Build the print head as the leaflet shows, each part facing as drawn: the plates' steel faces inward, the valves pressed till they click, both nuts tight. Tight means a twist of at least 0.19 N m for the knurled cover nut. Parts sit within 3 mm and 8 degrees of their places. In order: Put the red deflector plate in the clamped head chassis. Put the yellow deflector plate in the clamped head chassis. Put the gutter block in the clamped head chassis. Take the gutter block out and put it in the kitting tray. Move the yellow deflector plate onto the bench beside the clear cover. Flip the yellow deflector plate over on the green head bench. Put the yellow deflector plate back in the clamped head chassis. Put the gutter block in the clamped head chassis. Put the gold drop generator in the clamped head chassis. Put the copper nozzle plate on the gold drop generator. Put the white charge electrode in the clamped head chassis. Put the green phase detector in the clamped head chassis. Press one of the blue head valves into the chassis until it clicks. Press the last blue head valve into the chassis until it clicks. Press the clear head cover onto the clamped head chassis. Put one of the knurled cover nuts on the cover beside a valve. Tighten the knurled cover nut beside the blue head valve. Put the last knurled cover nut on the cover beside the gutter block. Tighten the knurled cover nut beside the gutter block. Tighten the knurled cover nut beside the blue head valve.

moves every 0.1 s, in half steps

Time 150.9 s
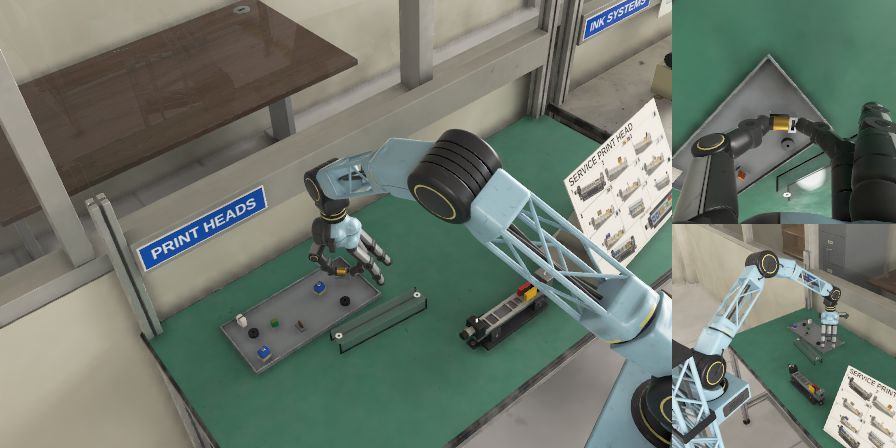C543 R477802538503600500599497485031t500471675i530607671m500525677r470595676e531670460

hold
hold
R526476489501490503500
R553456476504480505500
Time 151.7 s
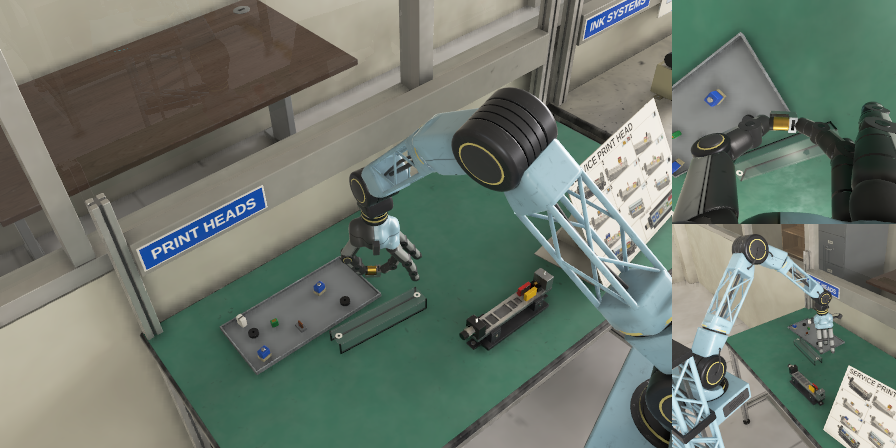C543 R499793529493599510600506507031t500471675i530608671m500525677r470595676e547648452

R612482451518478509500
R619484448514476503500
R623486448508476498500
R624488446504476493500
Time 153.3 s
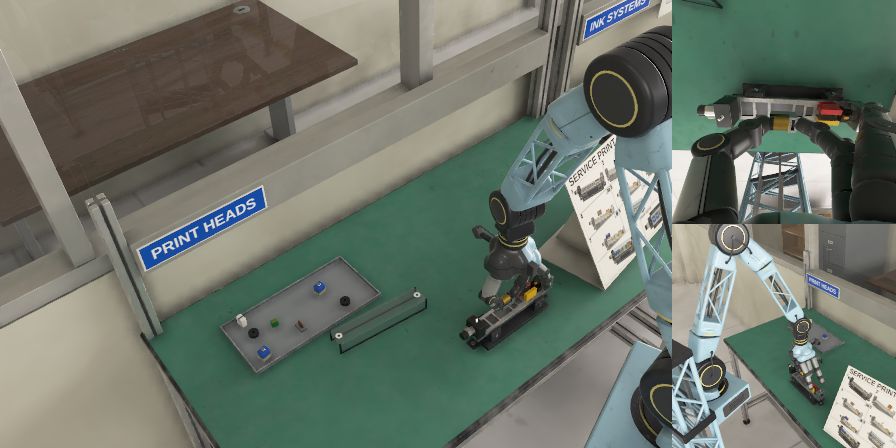C543 R568791500501600503580497560031t500471675i530608671m500525677r470595676e588622443

R497504501500502500500
R495510502499502502500
R495514502
R499516502
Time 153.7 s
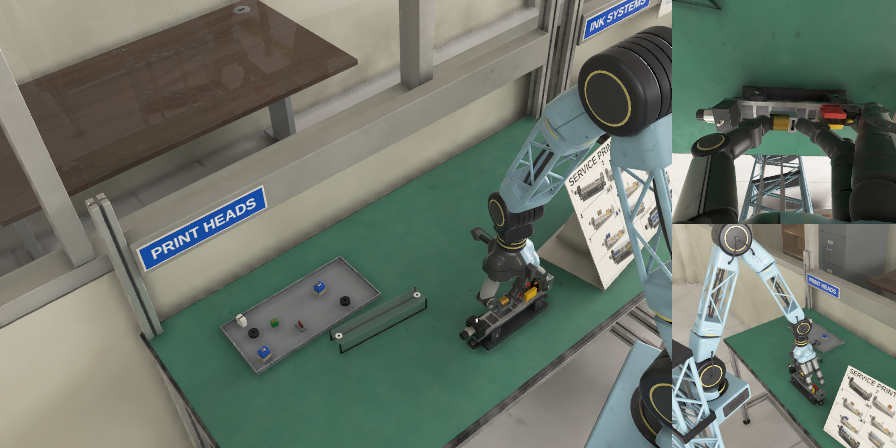C543 R567793500501600502581498559031t500471675i530608671m500525677r470595676e587623445

R500518500502500501500
R500518500
R500514500
R500508500
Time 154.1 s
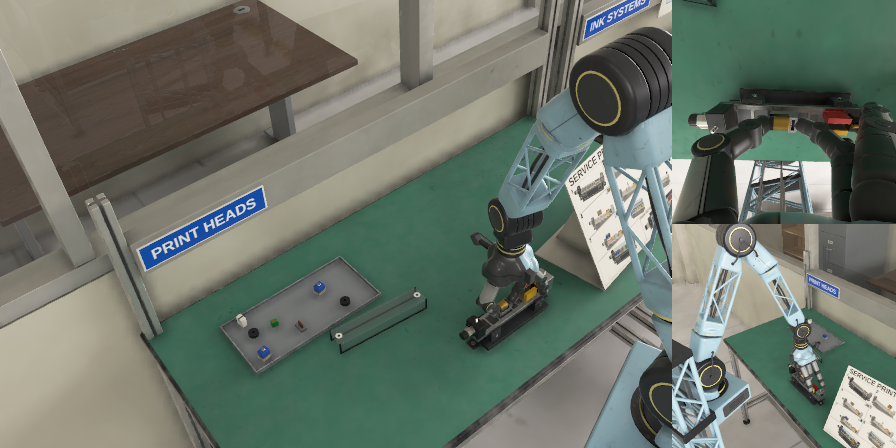C543 R567797500500600503581498559031t500471675i530608671m500525677r470595676e585625448

R500504500
R500502500
R501502498
R499502497
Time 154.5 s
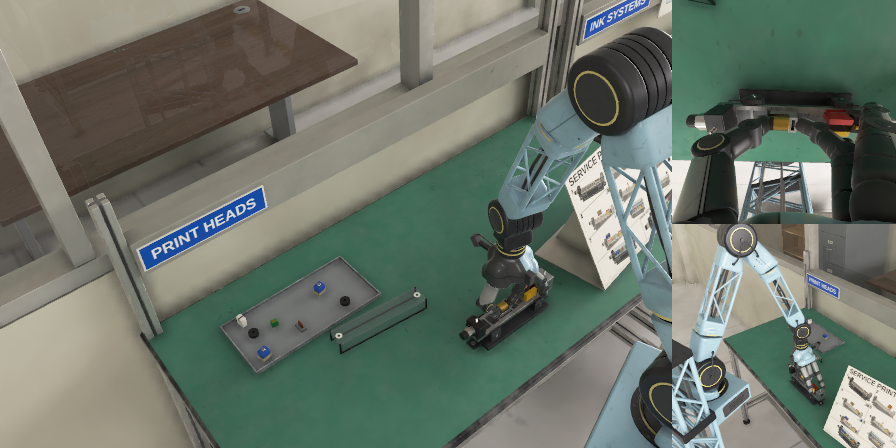C543 R567798500500600503581498559031t500471675i530608671m500525677r470595676e585625449

R501502498
R504502497
R503502499
hold
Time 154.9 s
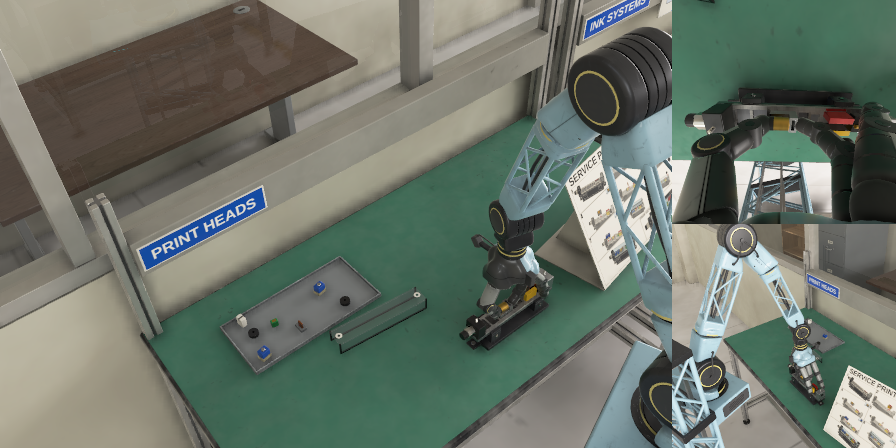C543 R568798500500600503581498559031t500471675i530608671m500525677r470595676e585625449

R499502502
hold
R497502501
R498504499
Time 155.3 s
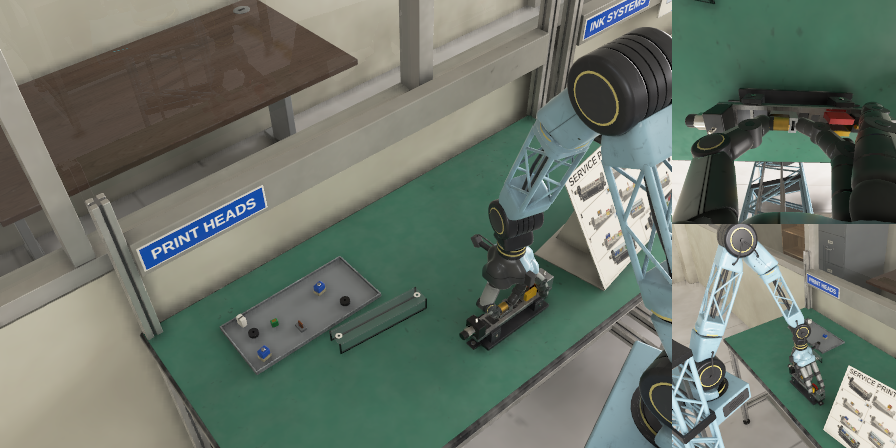C543 R567798500500600503581498559031t500471675i530608671m500525677r470595676e585625449

R500506500
R499506502
R499506502
hold
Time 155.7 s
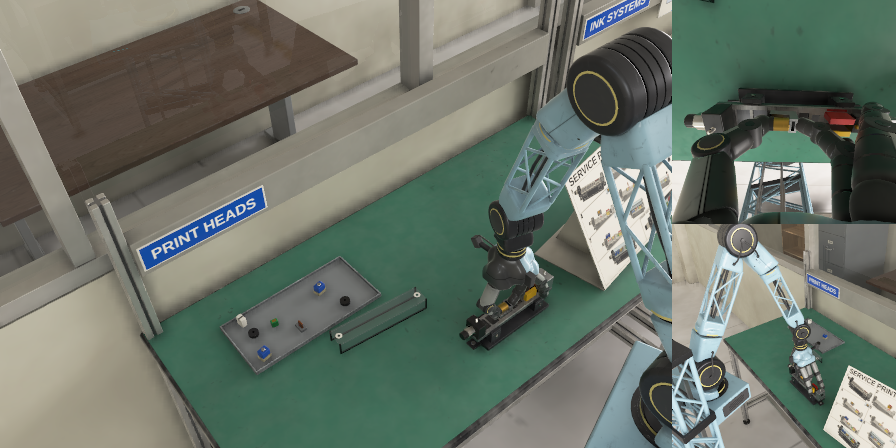C543 R568798500500600503581498559031t500471675i530608671m500525677r470595676e584625449

hold
hold
R499502502
R500500500t500514496m500480494
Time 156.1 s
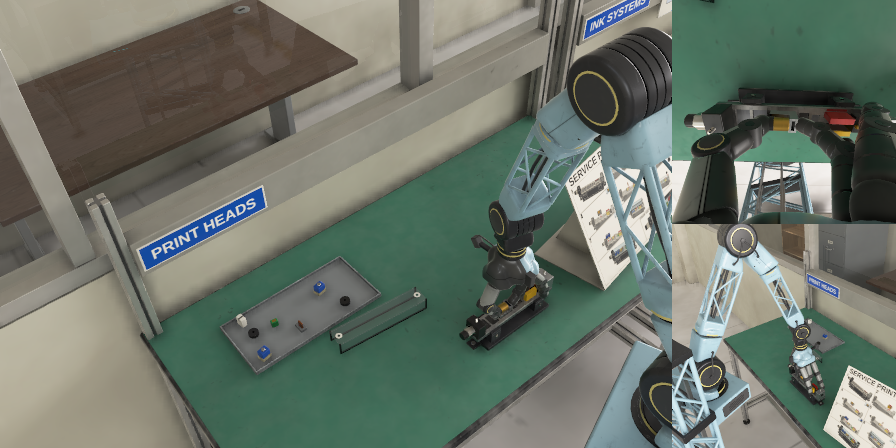C543 R568798500500600503581498559031t500471675i530608671m500525677r470595676e585625449

R501502498
R502502496
hold
R501502498
